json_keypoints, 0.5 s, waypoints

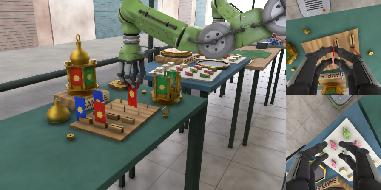R 392 -461 202, 0 0 -100, 61 79 0, 28, tips 19 -22 146, 18 22 146, -18 22 146, -18 -22 146. L 470 213 165, 0 -1 -100, 17 99 -1, 0, tips 19 7 146, 18 -7 146, -18 -7 146, -18 7 146. Base. Camera -38 878 422, 54 -77 -34, -82 -57 0
{"right": {"points": [392.0, -460.3, 322.5, 376.8, -479.7, 202.6, 406.3, -441.3, 202.4], "thumb": [18.8, -22.2, 146.4], "index": [18.4, 22.3, 146.5], "middle": [-18.4, 22.2, 146.4], "ring": [-18.4, -22.1, 146.4]}, "left": {"points": [469.5, 213.7, 285.1, 471.2, 222.9, 165.0, 467.9, 203.2, 165.1], "thumb": [18.6, 6.7, 145.5], "index": [18.4, -6.8, 146.0], "middle": [-18.4, -6.9, 145.9], "ring": [-18.4, 6.6, 145.8]}, "base": [0.0, 0.0, 0.000]}

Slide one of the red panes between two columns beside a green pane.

{"right": {"points": [391.9, -460.1, 322.6, 376.7, -479.6, 202.7, 406.3, -441.1, 202.5], "thumb": [18.1, -22.6, 146.3], "index": [18.4, 22.6, 146.5], "middle": [-18.4, 22.9, 146.4], "ring": [-18.4, -21.9, 146.4]}, "left": {"points": [488.8, 147.0, 360.4, 492.7, 154.9, 240.3, 484.0, 136.9, 240.5], "thumb": [18.6, -13.7, 133.7], "index": [18.4, 23.2, 126.9], "middle": [-18.4, 22.9, 127.0], "ring": [-18.4, -23.2, 126.9]}, "base": [0.0, 0.1, 0.000]}
